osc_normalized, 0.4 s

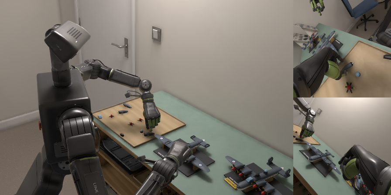R 440 -135 159, 45 47 -76, 55 53 65, 0, tips 21 44 80, 18 48 124, 6 44 74, -10 40 66, -22 38 59. L 443 273 47, 0 -2 -100, -2 100 -2, 16, tips 15 -26 124, 15 -69 126, 6 -44 74, -10 -40 66, -21 -39 59. Base. Camera -28 -1123 969, 28 85 -45, 95 -31 1

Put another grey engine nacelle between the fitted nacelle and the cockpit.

[0.000, 0.000, 0.000, 0.000, 0.000, 0.000, 1.00, 0.000, 0.000, 0.000, 0.000, 0.000, 0.000, 0.000, 0.000, 0.000, 0.000, 0.000, 0.000, 0.000, 0.000, 0.000, 0.000, -0.001, -0.050, 0.000, 0.000, 0.000, 0.67, 0.000, 0.000, 0.000, 0.000, 0.000, 0.000, 0.000, 0.000, 0.000, 0.000, 0.000, 0.000, 0.000, 0.000, 0.000, 0.000, 0.000, 0.000]
